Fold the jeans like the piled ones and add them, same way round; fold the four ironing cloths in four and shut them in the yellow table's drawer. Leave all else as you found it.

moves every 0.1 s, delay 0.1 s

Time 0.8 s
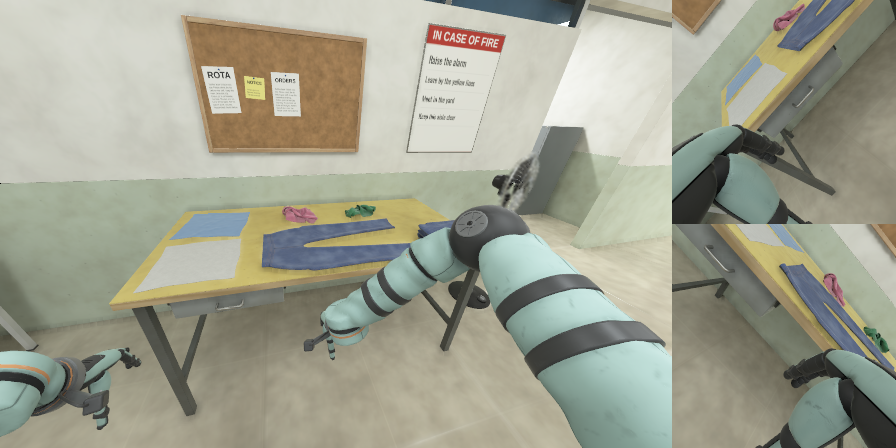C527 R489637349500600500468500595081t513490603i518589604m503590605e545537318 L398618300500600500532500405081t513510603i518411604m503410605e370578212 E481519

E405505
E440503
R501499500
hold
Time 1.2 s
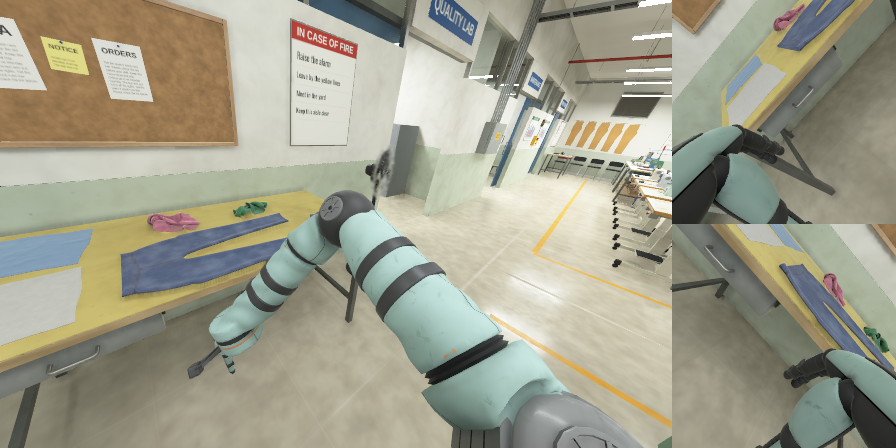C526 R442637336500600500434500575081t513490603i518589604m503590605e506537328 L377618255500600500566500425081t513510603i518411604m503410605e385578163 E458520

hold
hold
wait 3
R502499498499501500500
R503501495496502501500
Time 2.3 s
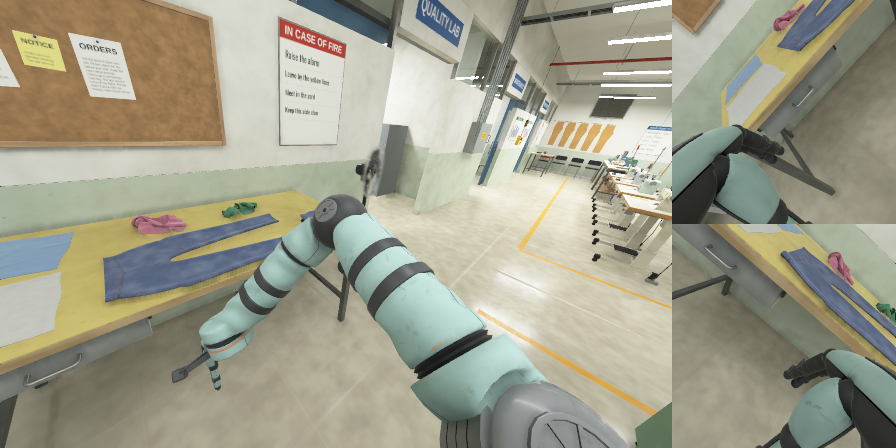C526 R440640328497598481440513579081t513490603i518589604m503590605e505539330 L376618252500600500568500427081t513510603i518411604m503410605e386578160 E457520

R504502464469519506500e514515510
R502497461464522506500e518516511
R498489461459526507500e522518512
R495479464456529508500e525519512
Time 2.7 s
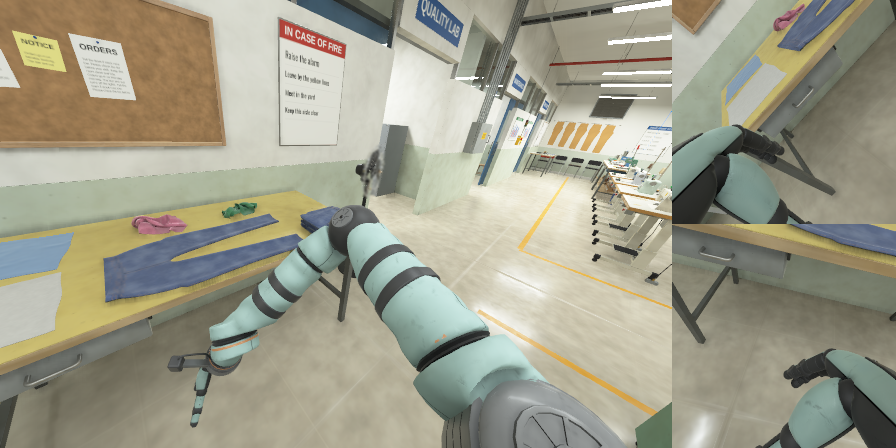C526 R440639311476577441463549579081t513490603i518589604m503590605e512545335 L376618253500600500568500427081t513510603i518411604m503410605e386578161 E457520

R492469470453532508500e530519512
R489460481450536508500e532520510 L501498499
R488453495448539509500e536519509
R490448511446541510500e538520507
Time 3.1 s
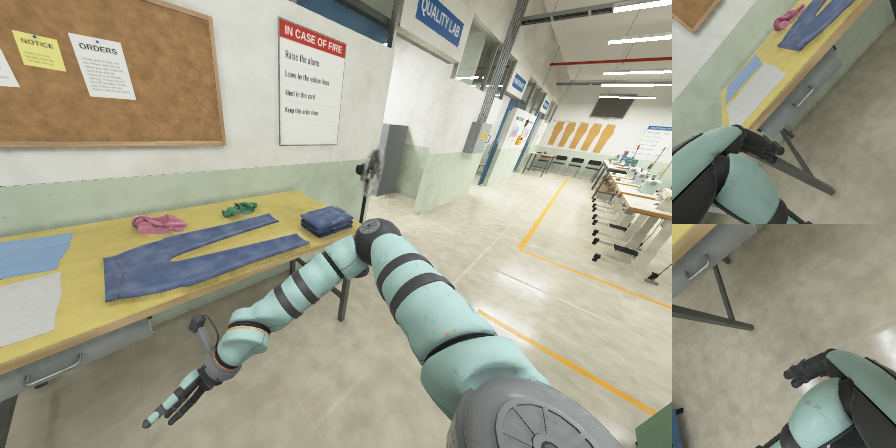C526 R434623300433520428487592538081t513490603i518589604m503590605e524553340 L376618252500600500568500427081t513510603i518411604m503410605e386578160 E457520

R495448529446542509500
R501450545446544509500e544519502
R511456557446545509500e545517499
R523465566447545509500e544514496
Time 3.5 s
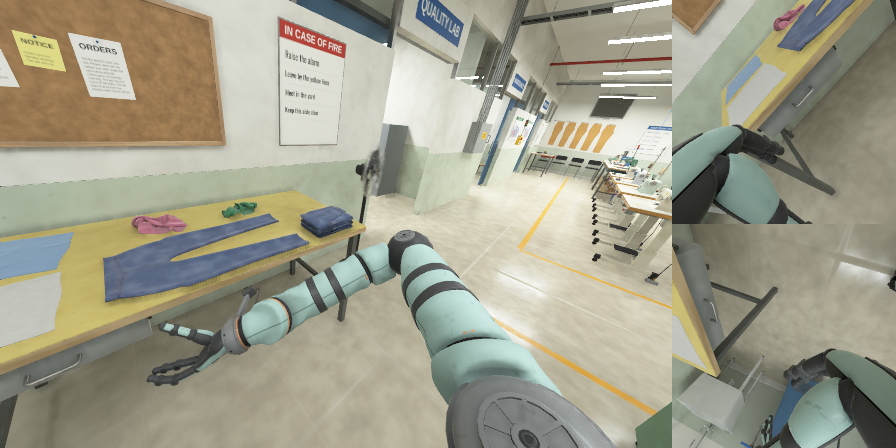C526 R431600317404472491476592469081t513490603i518589604m503590605e541559342 L376618252500600500568500427081t513510603i518411604m503410605e386578160 E457520

R535476570449545509500e544509494
R545486568452545507500e542504492
R554495562454544506500e540501489
R560503552457543506500e537496488
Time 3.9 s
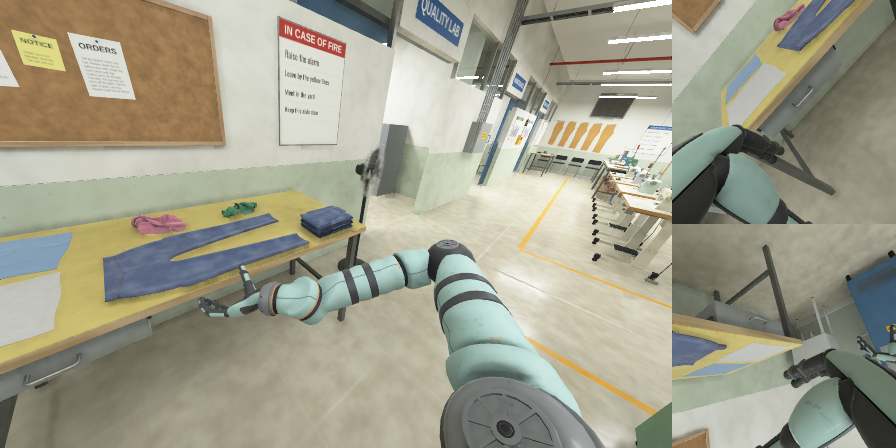C526 R449592350430488570434550443081t513490603i518589604m503590605e561561339 L376618252500600500568500427081t513510603i518411604m503410605e386578160 E457520

R564507539460541505500e532491487
R561510526461539504500e529492487
R553509514461538507500e522493489
R542506504461537511500e515494492
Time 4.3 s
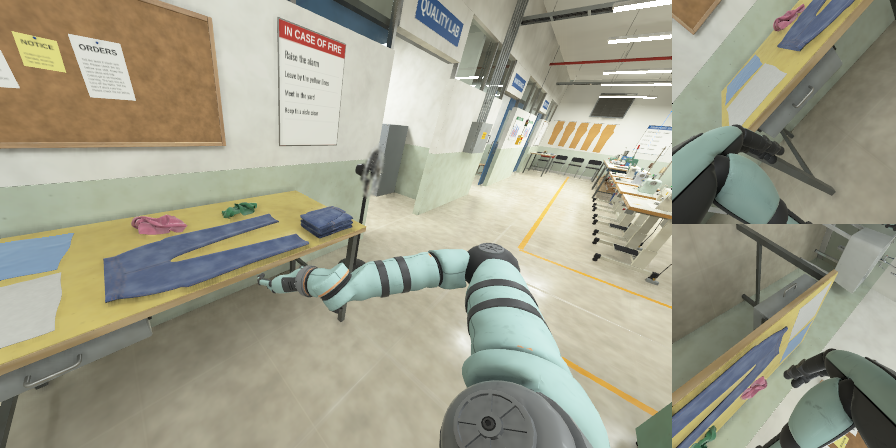C526 R476598367481538591405516474081t513490603i518589604m503590605e576558333 L376618252500600500568500427081t513510603i518411604m503410605e386579160 E457520

R530503496460536515500e509498495
R521498491461535518500e506499496
R515497487465532517500e504500497
R513494485469529515500e504501497
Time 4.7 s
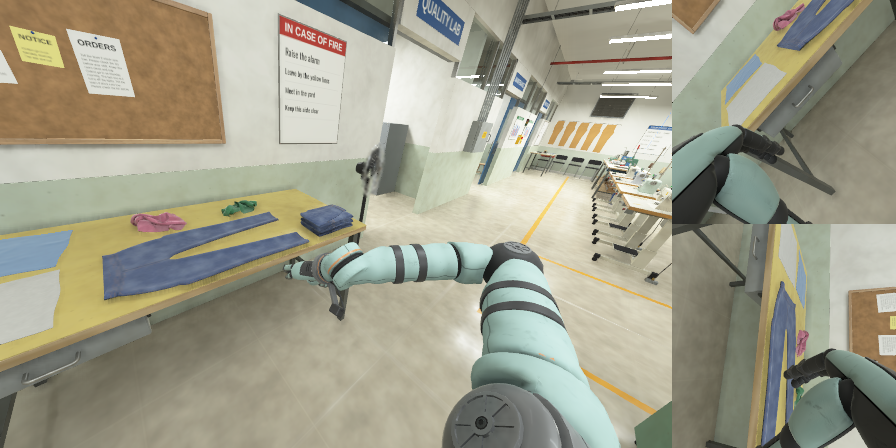C527 R490599363507583556404491526081t513490603i518589604m503590605e582555330 L376617252500600500568500427081t513510603i518411604m503410605e386578160 E457520

R511494483472526512500e504502498
R508494484476522510500e502501499
R506493487481518508500e501500499
R504494489485514506500e502502499
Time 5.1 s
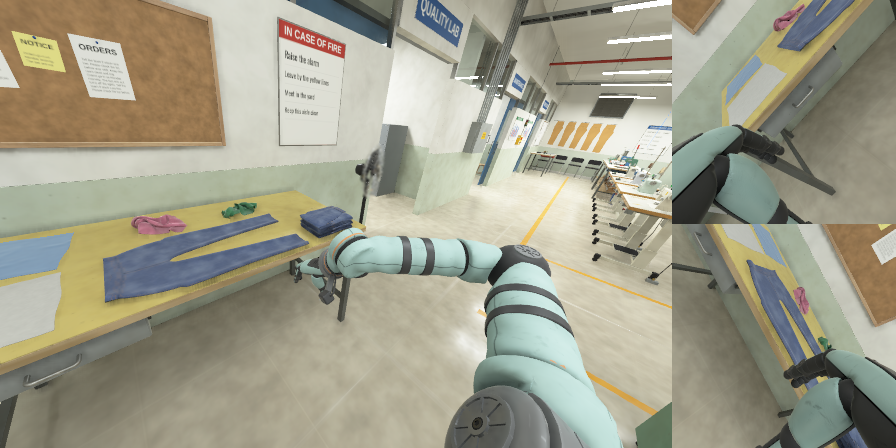C526 R493598355504599516422494562081t513490603i518589604m503590605e584554329 L376618252500600500568500427081t513510603i518411604m503410605e386578160 E457520

R504494491489511504500e501501500
R503496493493507502500e500501501
R502498496496503501500e499502501
R501498499
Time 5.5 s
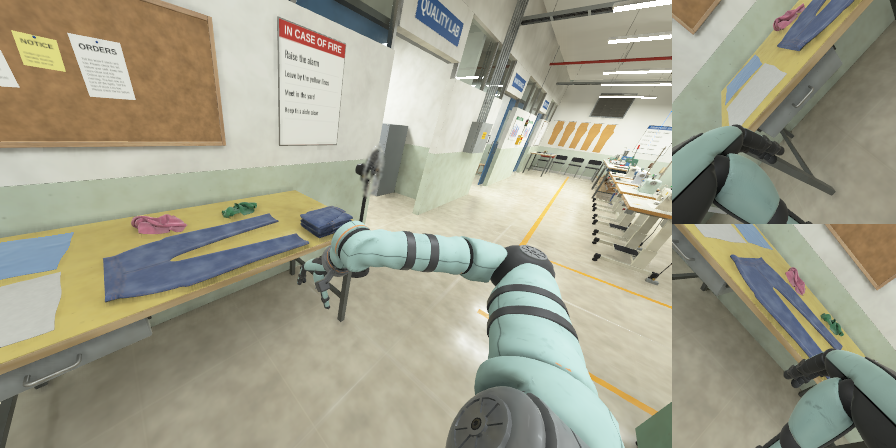C526 R494597351500600500432500573081t513490603i518589604m503590605e585554328 L376618252500600500568500427081t513510603i518411604m503410605e386578160 E457520

hold
hold
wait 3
R501498498
R501497498
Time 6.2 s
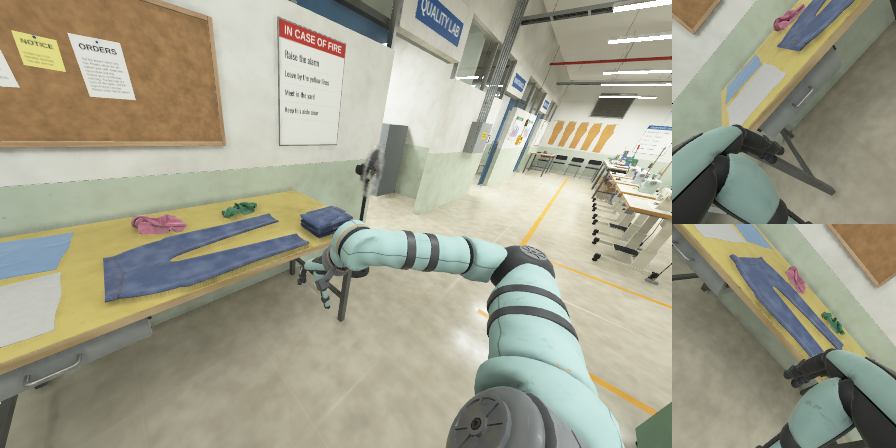C526 R494597351500600500432500573081t513490603i518589604m503590605e585554328 L376618252500600500568500427081t513510603i518411604m503410605e386578160 E457520

hold
hold
hold
L499488493
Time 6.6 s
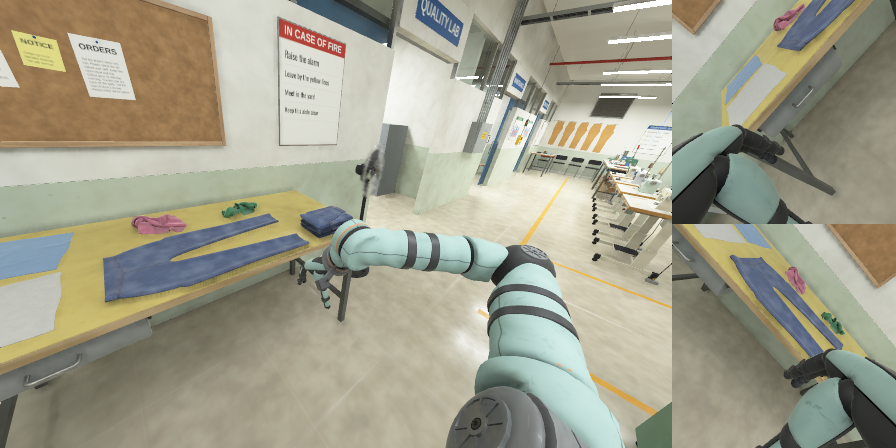C526 R494596351500600500432500573081t513490603i518589604m503590605e585554328 L376618252500600500568500427081t513510603i518411604m503410605e386578160 E457520

L498478487
L498475484
L498475484
L498474484
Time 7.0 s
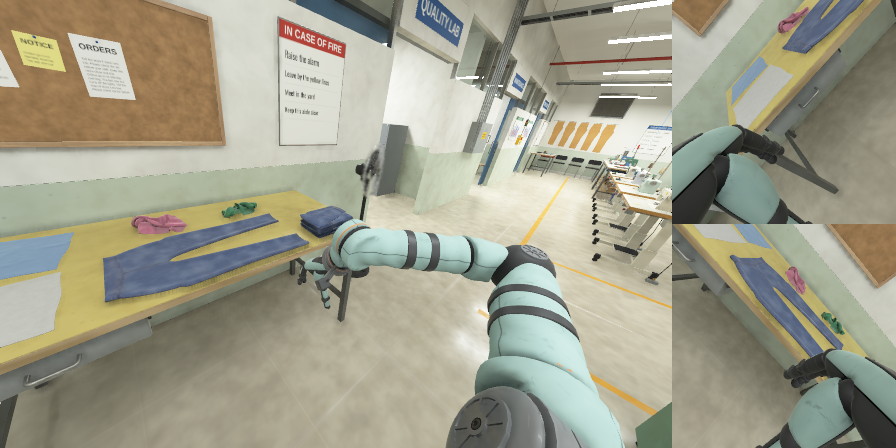C526 R494596351500600500432500573081t513490603i518589604m503590605e585554328 L375610247500600500568500427081t513510603i518411604m503410605e386571156 E457520

L498474485
L497475485
L498476486
L499485491
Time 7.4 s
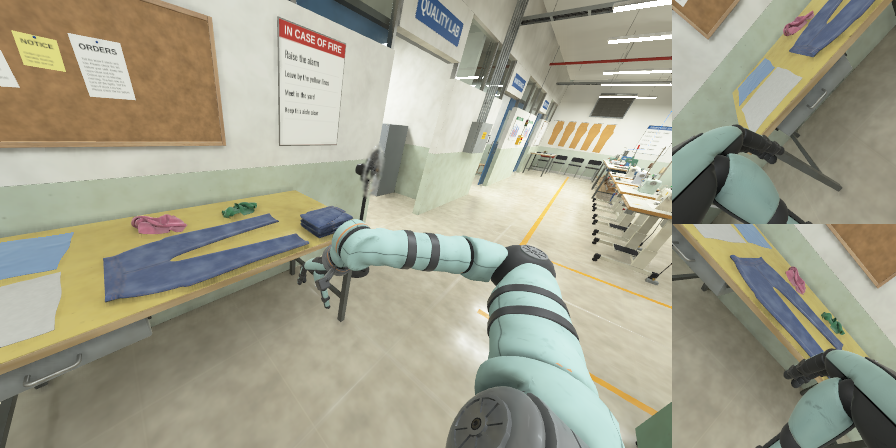C526 R494596351500600500432500573081t513490603i518589604m503590605e585554328 L374599241500600500568500427081t513510603i518411604m503410605e388559149 E457520

L500494496500500501500
hold
hold
hold
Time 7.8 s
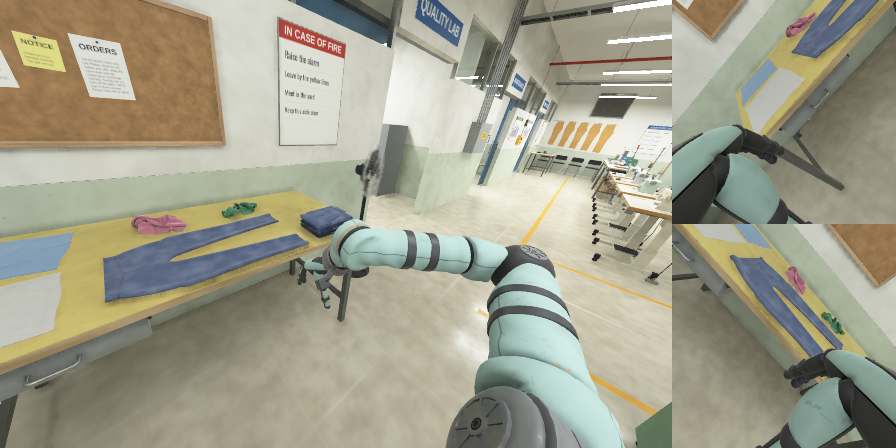C526 R494596351500600500432500573081t513490603i518589604m503590605e585554328 L374596239499600500568500427081t513510603i518411604m503410605e390555147 E457520

hold
L501498498
hold
L501498498
hold
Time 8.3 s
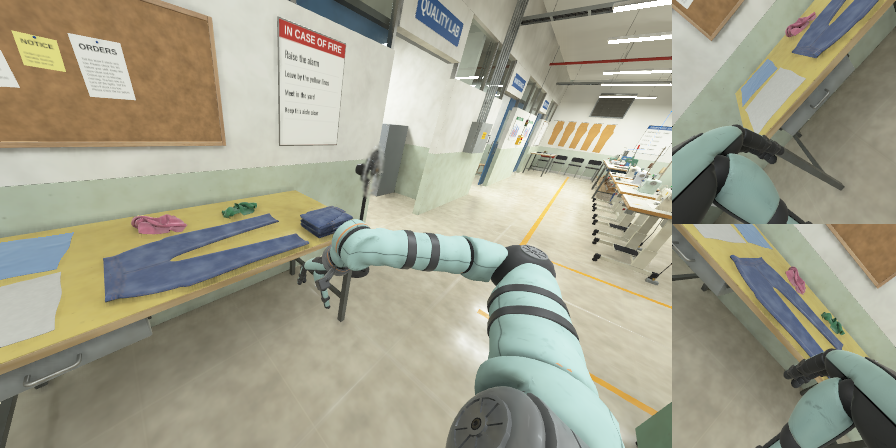C526 R494596351500600500432500573081t513490603i518589604m503590605e585554328 L374596239499600500568500427081t513510603i518411604m503410605e390554147 E457520

hold
hold
B502497500
B506493500
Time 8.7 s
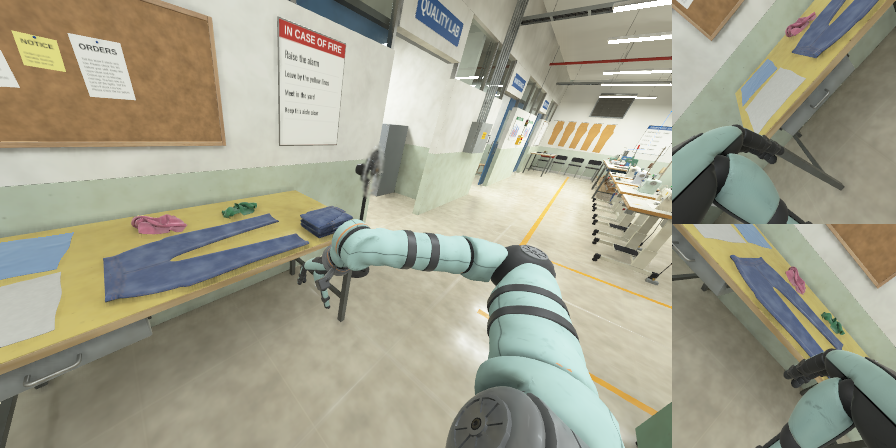C526 R494596351500600500432500573081t513490603i518589604m503590605e585554328 L374596239499600500568500427081t513510603i518411604m503410605e390554147 E457520

R502500501 B510488500
B514482500
B517477501
B521472501
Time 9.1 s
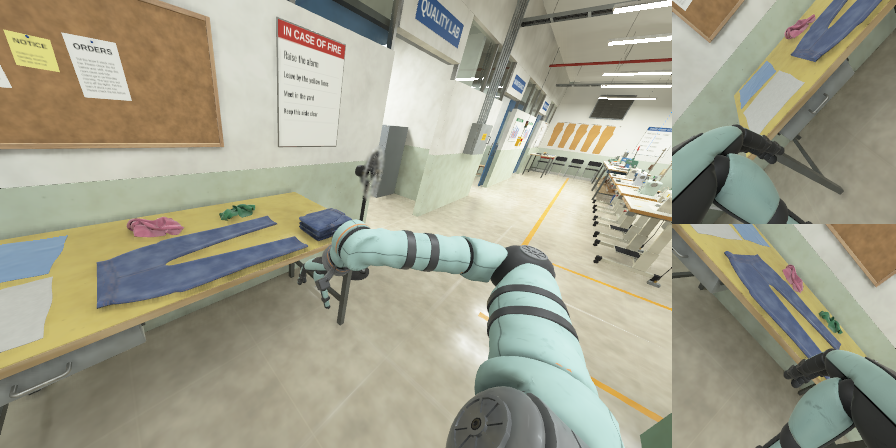C526 R495596352500600500432500573081t513490603i518589604m503590605e585554327 L374596239500600500568500427081t513510603i518411604m503410605e390555147 E457520

B525468500
B528464500
B531460501
B533457501
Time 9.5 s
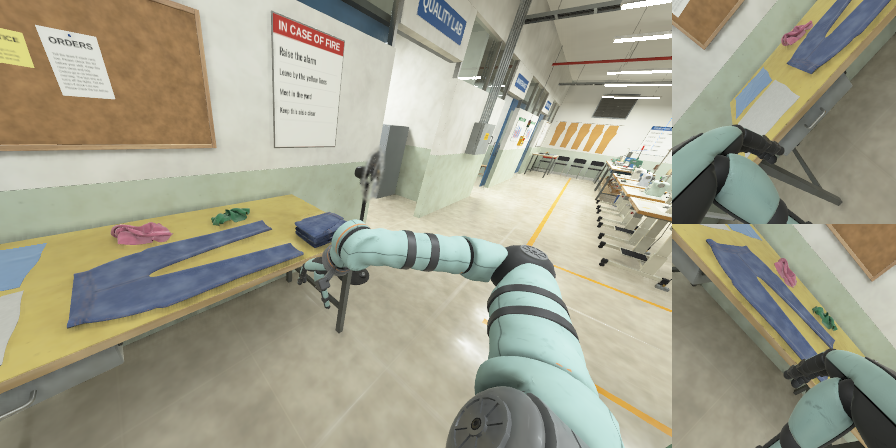C526 R494596352500600500432500573081t513490603i518589604m503590605e585554326 L373596239500600500568501427081t513510603i518411604m503410605e390554145 E457520

B536454501
B538451501
B540448501
B541446501
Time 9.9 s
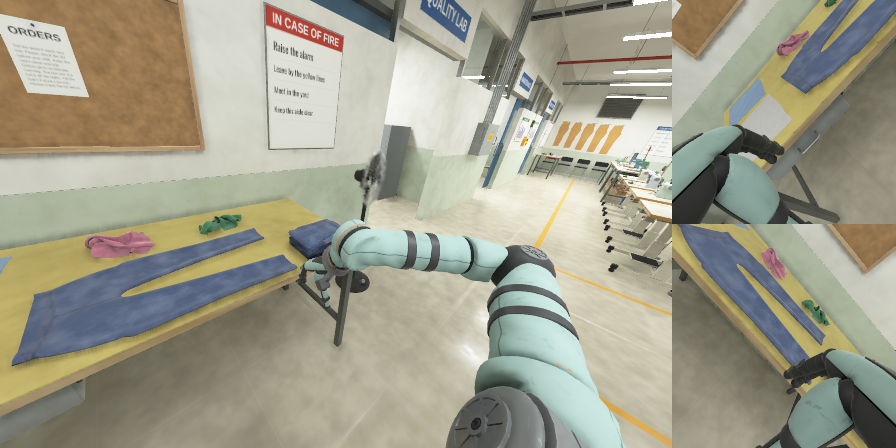C526 R495596351500600500432500573081t513490603i518589604m503590605e585554325 L374596239500600500568500427081t513510603i518411604m503410605e390554144 E457520

B542445501
B543444501
B544444501
B544444501
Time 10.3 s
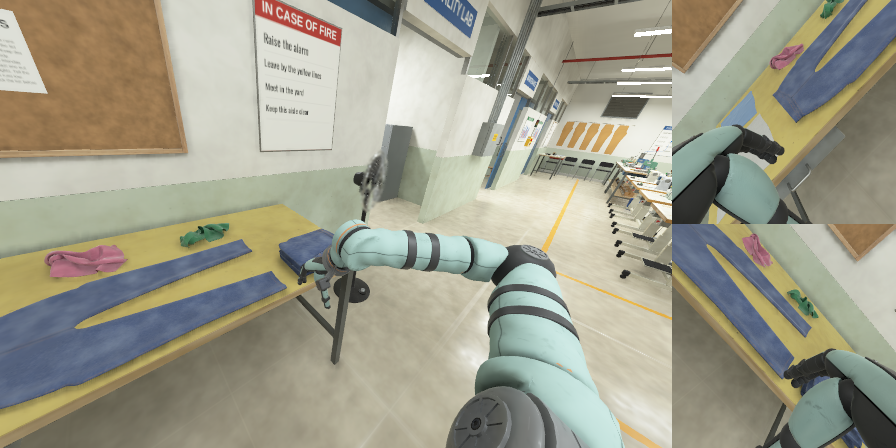C526 R495597351500600500432500573081t513490603i518589604m503590605e584554324 L374596239499600500568500427081t513510603i518411604m503410605e389554143 E457520

B543444500
B542445500
B541447501
B539449501
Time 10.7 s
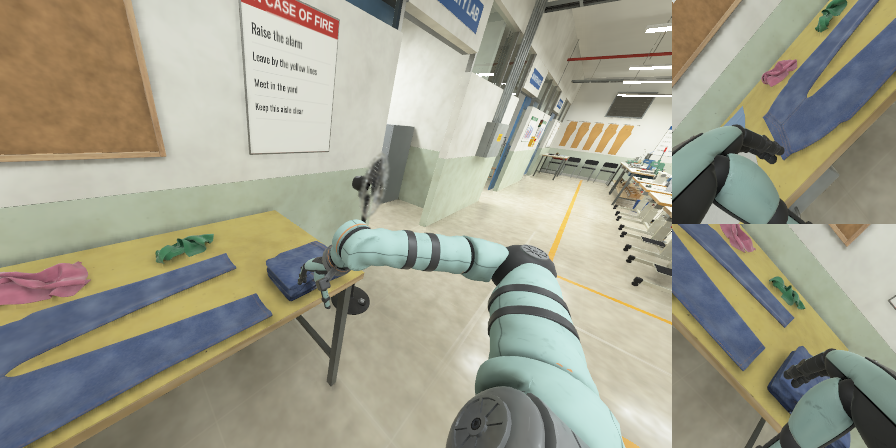C526 R495597351500600500432500573081t513490603i518589604m503590605e585554324 L374596239499600500568500427081t513510603i518411604m503410605e389554143 E457520

L500499498 B537451501
B536454501
B533458501
B530461501
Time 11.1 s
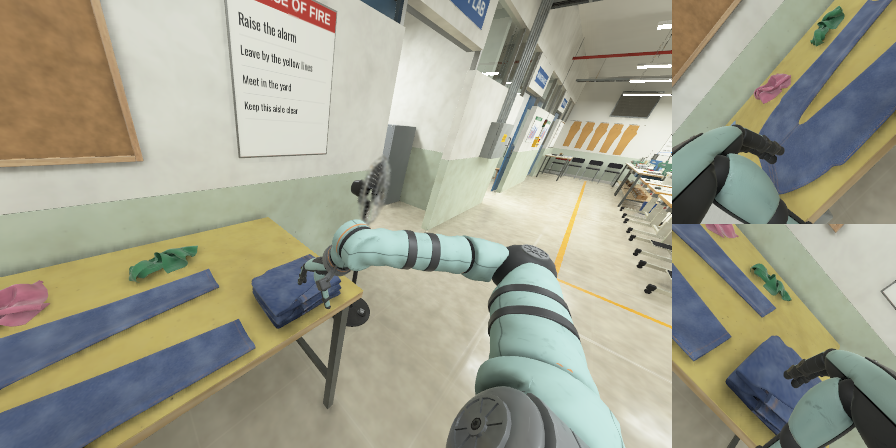C526 R495597351500600500432500573081t513490603i518589604m503590605e585554324 L374596239499600500568500427081t513510603i518411604m503410605e389554143 E457520

B527465501
B524470500
B520474500
B516478500
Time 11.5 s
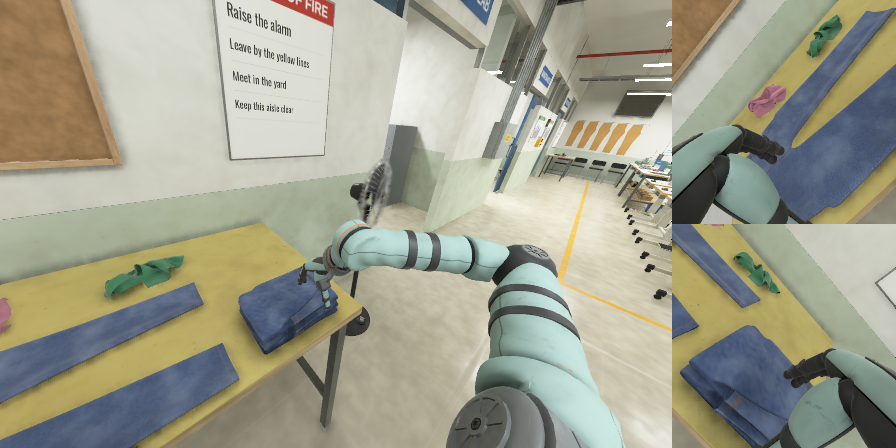C527 R495597351500600499432500573081t513490603i518589604m503590605e585554325 L374596239499600500568500427081t513510603i518411604m503410605e390554144 E457520

B512484500
B509489500
B505494501
hold
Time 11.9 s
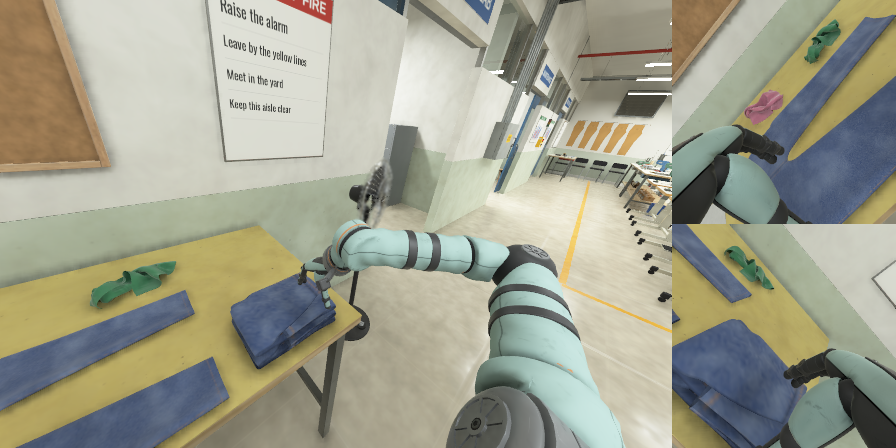C526 R495597351500600500432500573081t513490603i518589604m503590605e585554326 L374596239499600500568500427081t513510603i518411604m503410605e390554145 E457520

hold
hold
hold
hold
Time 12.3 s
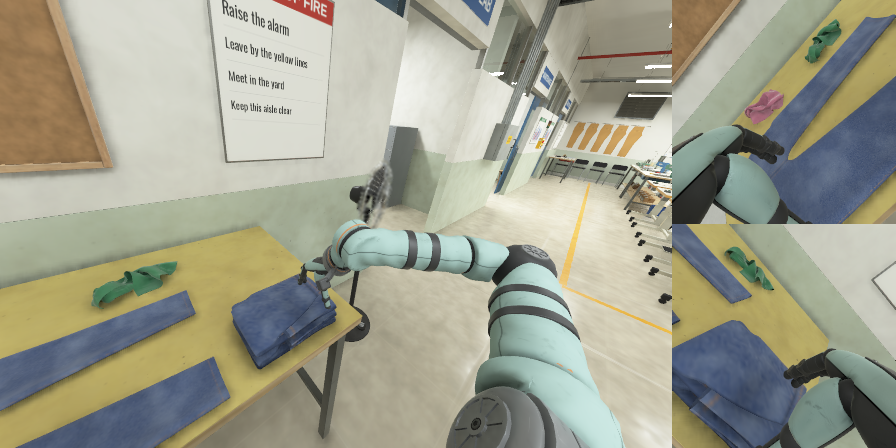C526 R495596351500600500432500573081t513490603i518589604m503590605e585554328 L374596239499600500568501427081t513510603i518411604m503410605e390554147 E457520

E502501
E517511
E544529
E576548
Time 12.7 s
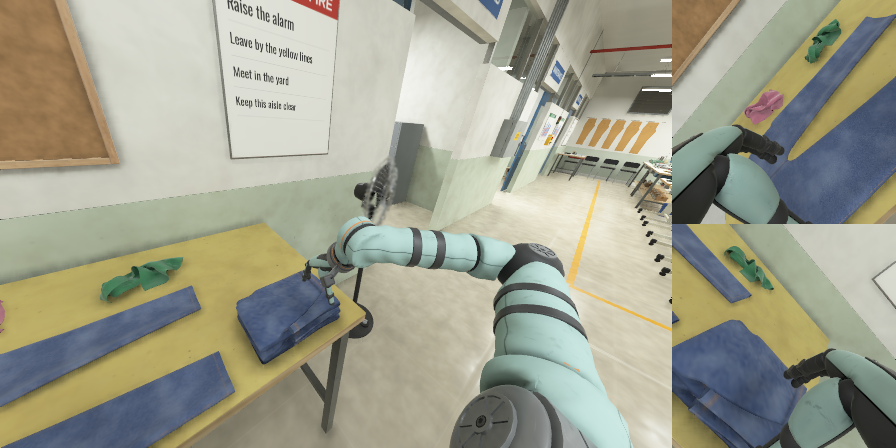C528 R499596351500600500435500576081t513490603i518589604m503590605e589553324 L374596244499600500565500424081t513510603i518411604m503410605e387554151 E459521

E596561
E598562
E580551
hold
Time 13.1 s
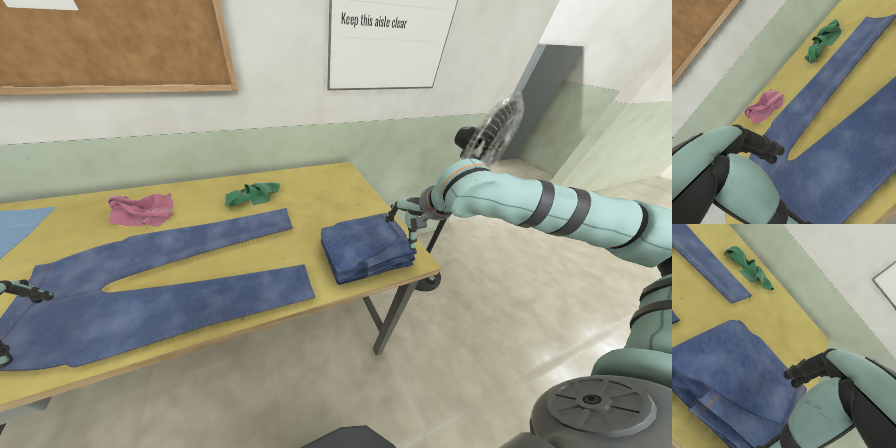C544 R547589344500600500469500595081t513490603i518589604m503590605e620547285 L390589292500600500532500405081t513510603i518411604m503410605e367547201 E482536

hold
hold
hold
hold
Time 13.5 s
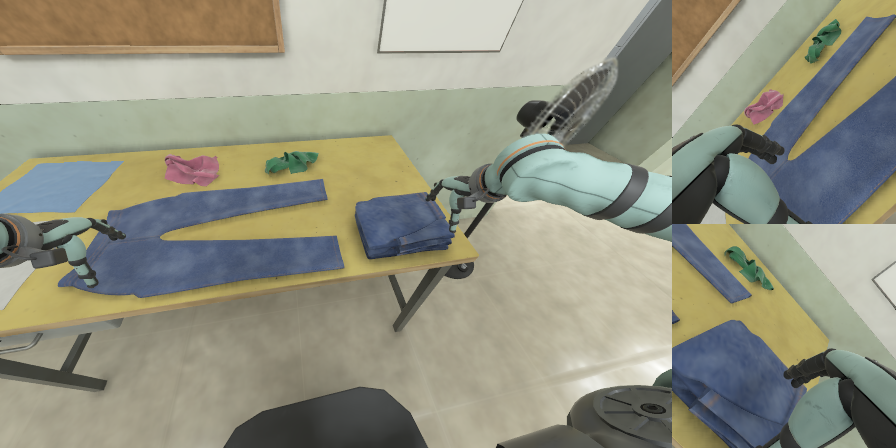C549 R560588338500600500480500598081t513490603i518589604m503590605e625545271 L398587305500600500520500402081t513510603i518411604m503410605e365545217 E488540

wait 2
E502504
E512524
E526552
E538575
E541581
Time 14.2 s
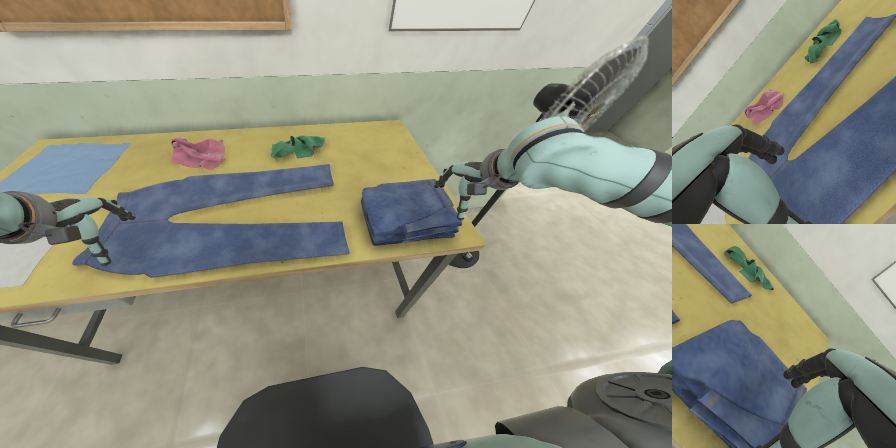C554 R565586337500600500484500599081t513490603i518589604m503590605e627543267 L402585310500600500516500401081t513510603i518411604m503410605e364543224 E491545

E532564
hold
hold
hold
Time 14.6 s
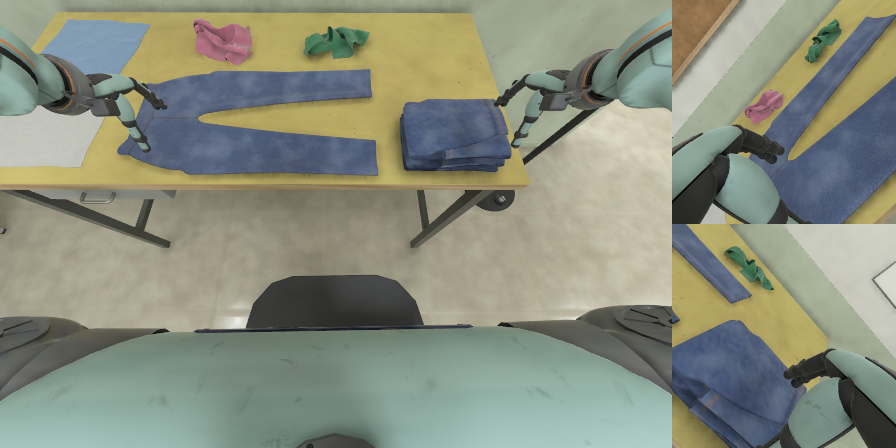C571 R580581331500600500499500600081t513490603i518589604m503590605e631538253 L415580328500600500501500400081t513510603i518411604m503410605e365538249 E499562

hold
hold
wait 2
B502502500
B507509499
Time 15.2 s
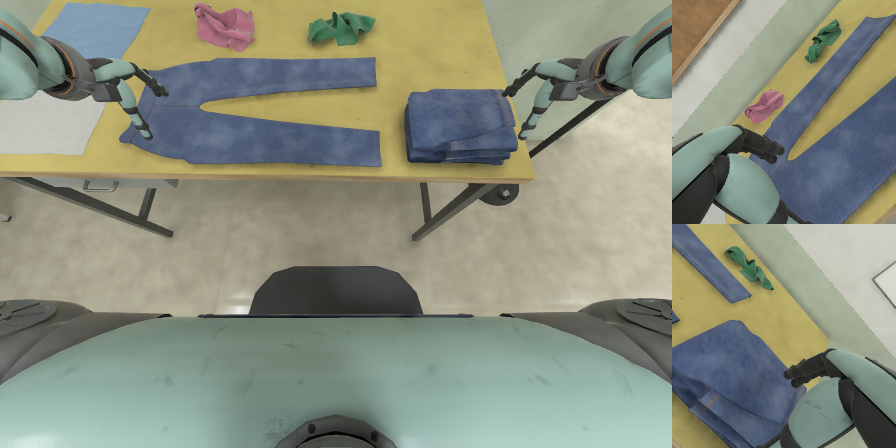C572 R581580330500600500500500600081t513490603i518589604m503590605e632538252 L416580329500600500501500400081t513510603i518411604m503410605e365538250 E500563

B514518499
B521526499
B527534498
B532541497
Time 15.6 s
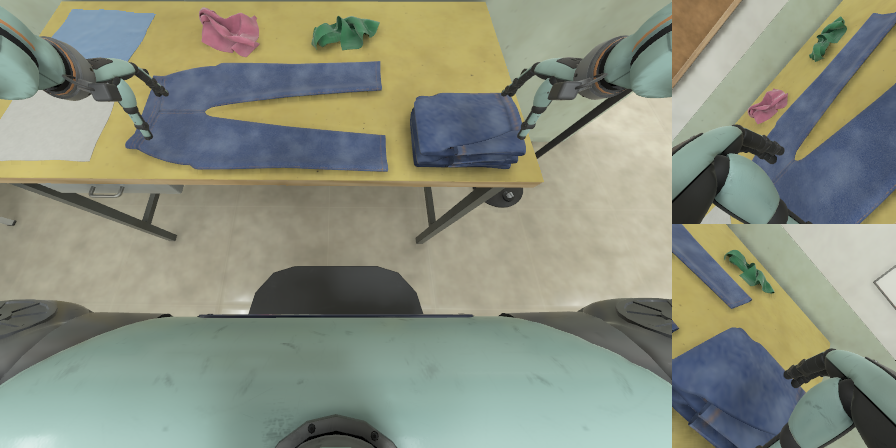C571 R580580331500600500500500600081t513490603i518589604m503590605e630538254 L415580330499600501501501400081t513510603i518411604m503410605e364538252 E500563

B535545497
B538548497
B539550497
B539549497
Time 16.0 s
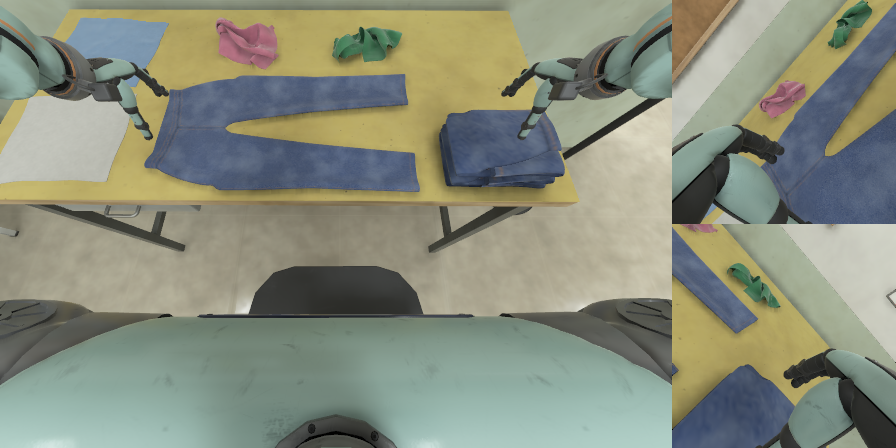C572 R581580331500600500500500600081t513490603i518589604m503590605e631538252 L416580330500600500501500400081t513510603i518411604m503410605e365538251 E500563

B537546497
B534543498
B529538498
B524530498
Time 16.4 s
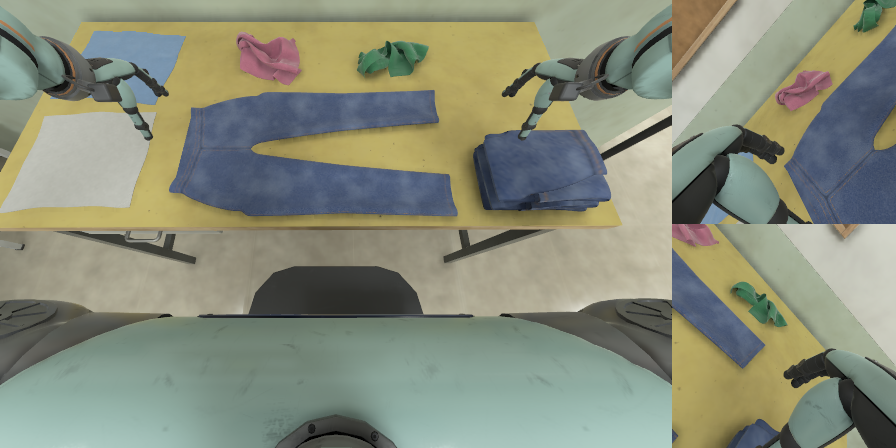C572 R581580330500600499500501600081t513490603i518589604m503590605e632538251 L416580329500600500501500400081t513510603i518411604m503410605e366538250 E500563

B517521499
B510513499
hold
hold
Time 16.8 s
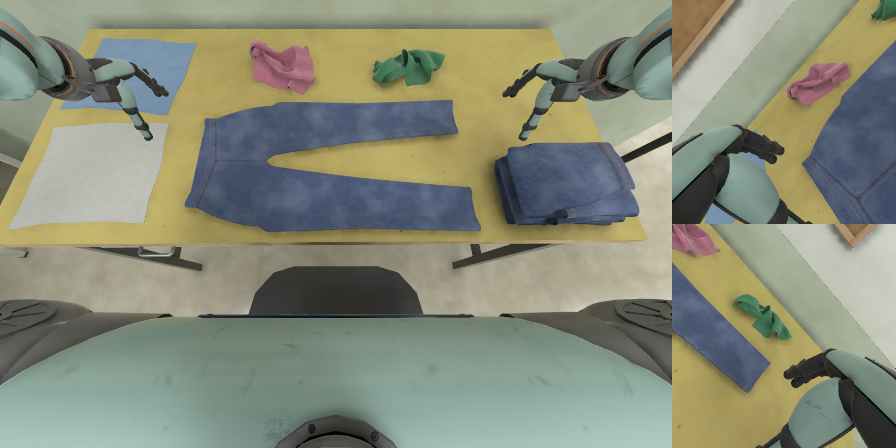C572 R581580330500600499500501600081t513490603i518589604m503590605e633537250 L416580329500600500501500400081t513510603i518411604m503410605e367538249 E500563

hold
hold
hold
hold
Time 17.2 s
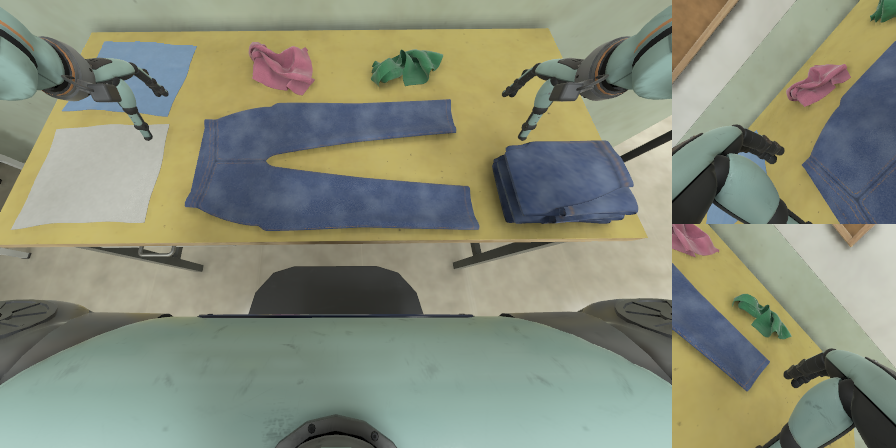C572 R580580331500600500500500600081t513490603i518589604m503590605e631538253 L415580329499600501501501400081t513510603i518411604m503410605e365538251 E500563

hold
hold
hold
hold
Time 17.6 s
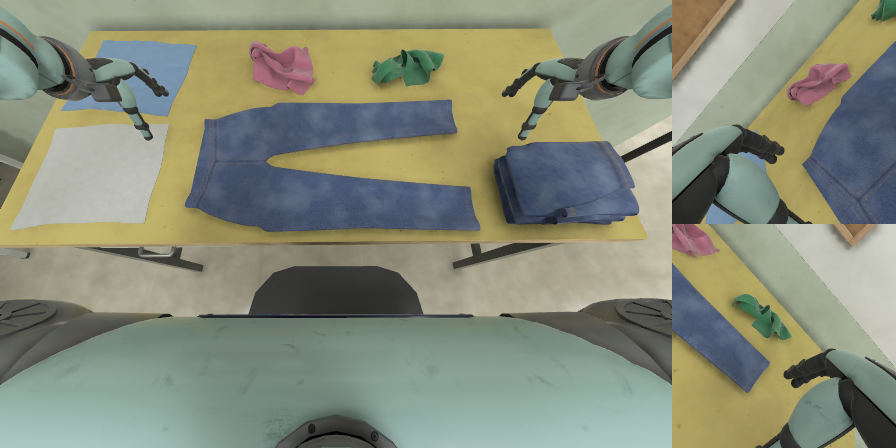C572 R581580330500600500500500600081t513490603i518589604m503590605e632538252 L416580329500600500501500400081t513510603i518411604m503410605e366538250 E500563

R499500511t500504501i500497501m500496500 L500500507t500497501i500503501m500504500
R497501524t500509501i500491501m500490500 L501502516t500491501i500509501m500509500
R496504531t500511501i500489501m500488500 L502503521t500488501i500511501m500512500
R496505533t500513500i500488500m500488500 L502505523t500488500i500512500m500512500
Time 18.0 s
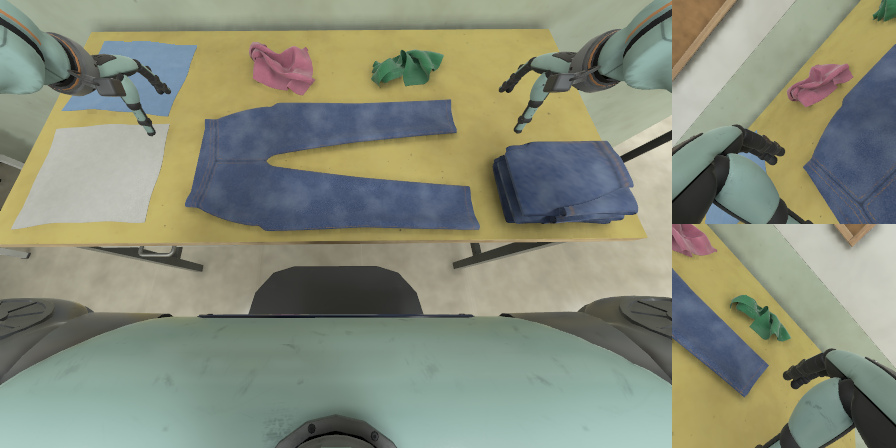C572 R580581336500600500500500600080t513493604i518586605m503586605e630543258 L416581333500600500501500400081t513508604i518414605m503414605e366542254 E500563

R497507533t500511500i500489500m500488500 L502507523t500489500i500511500m500512500
R497509534t500503500i500499500m500499500 L503509523t500498500i500500499m500501500
R496512535t500515499i500490499m500494499 L503512524t500489500i500507500m500505500
R496515536t500505500i500497500m500496500 L502515525t500497500i500502500m500502500
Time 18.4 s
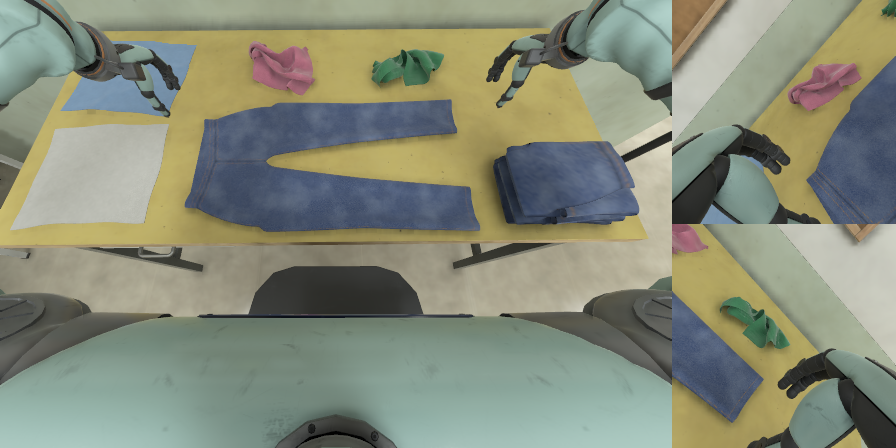C572 R578585351500600499499501600054t513506605i518573606m503573605e624553270 L417584344500600500501500400054t513494605i518427605m504427605e370551263 E500563

R497519536i500496500 L502519526t500496500i500506500m500505500
R497521535t500507499i500495500m500497500 L502522525t500495500i500505500
R498524533t500498500i500499500m500499500 L501524524501499500500t501481497i500513499m500507499
R499526530 L501526523t500496500i500503500m500502500
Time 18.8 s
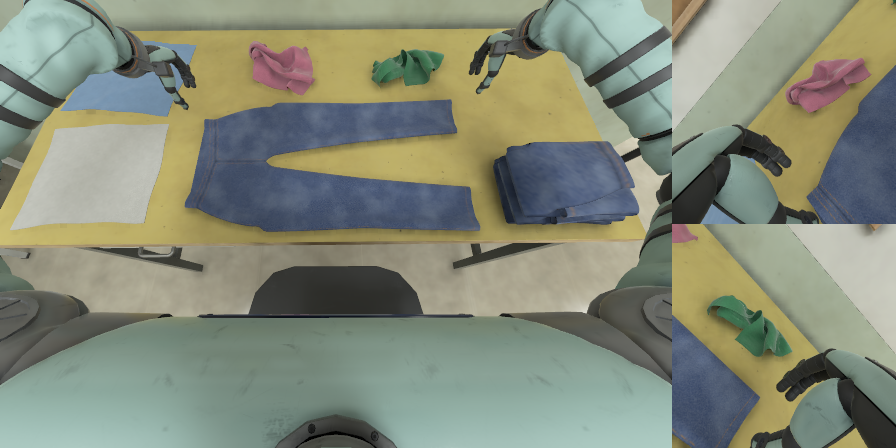C572 R577593367500600499499501600043t513513604i518568605m504569605e615561281 L418593355500600500501500400046t513490605i518432605m504430605e375560271 E500563

R499528527 L501527521t500504500i500497500
R500529523 L500529519
R500530518 L500530516m500499500
R501530513 L500529513
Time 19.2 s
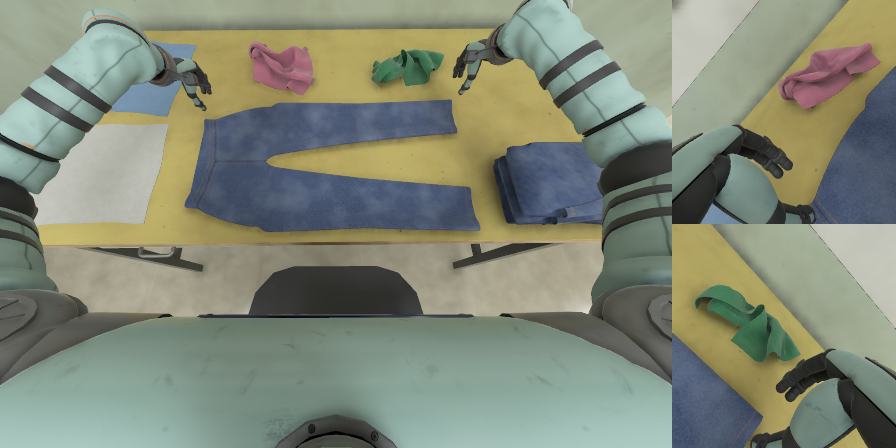C572 R576606380500600499499501600044t513511604i518568605m504568605e605568289 L418606365500600500501500400041t513487605i518433605m504433605e382568277 E500563

R501528509 L500527509
R501524506 L500524506
R501514502501499500500 L500514503
hold
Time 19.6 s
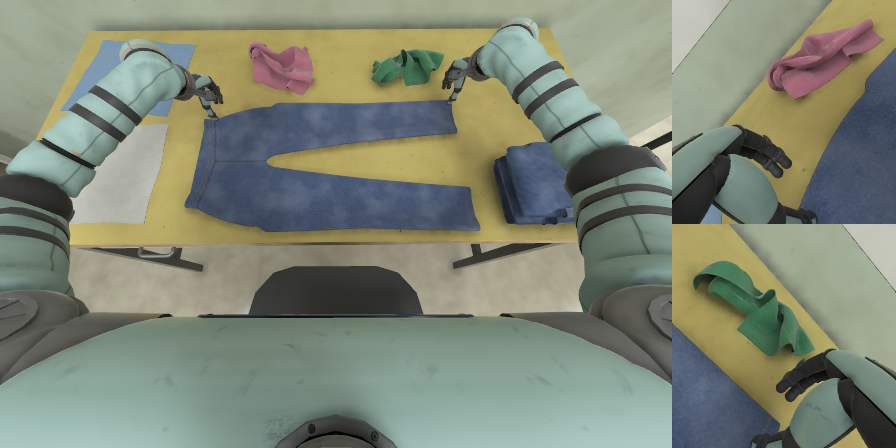C572 R576619385500600499499501600045t513511604i518568605m504568605e599573291 L418619370500600500501500400044t513489605i518432605m504432605e387574279 E500563

hold
L500498498500500500500
hold
R500499499 L500499499
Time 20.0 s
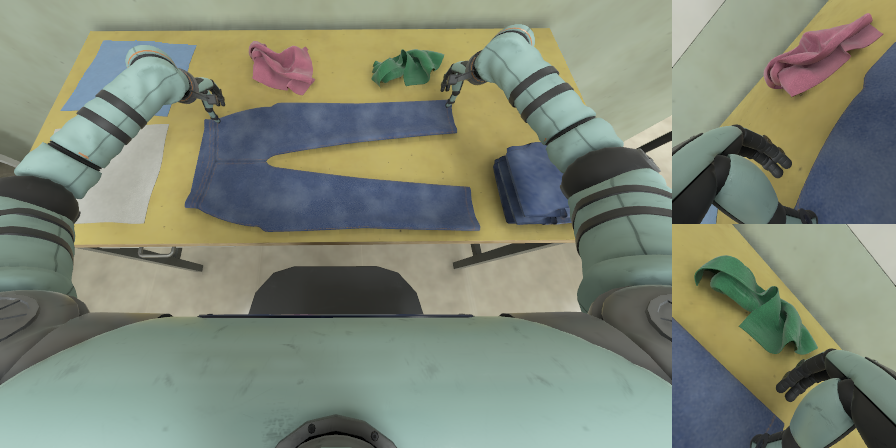C572 R576620385500600500498500600045t513511604i518568605m504568605e599573291 L418620371500600500501500400044t513489605i518432605m504432605e387575279 E500563

R500502499 L500502499
R500504499 L500504499
R500504499 L500504499
R500503499 L500505499
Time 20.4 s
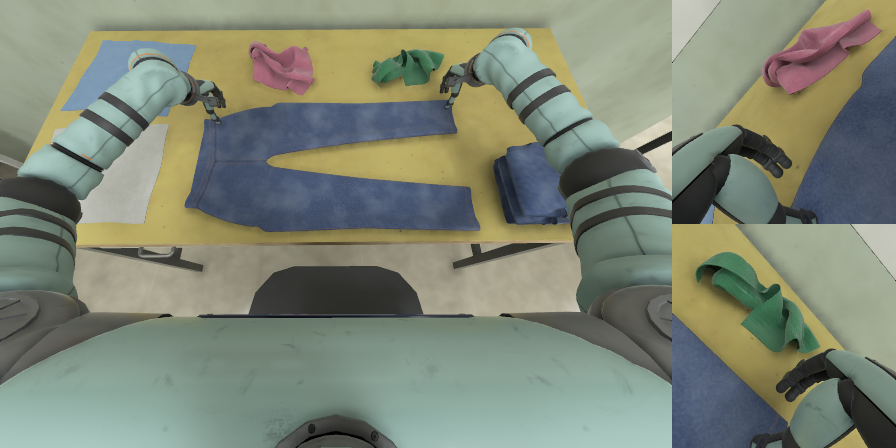C572 R576622385500600500499500600045t513511604i518568605m504568605e599574291 L418622371500600500501500400044t513489605i518432605m504432605e388576279 E500563

L500503499
hold
hold
R500500498
L500499499
